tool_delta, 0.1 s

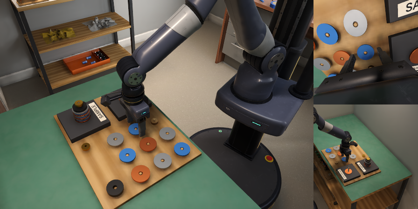R -68 615 561, 1 100 0, -57 1 82, 68. Base. Camera 656, 0 68 74, 100 -1 0

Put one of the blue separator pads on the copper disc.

R501501506500500500500 B500500500
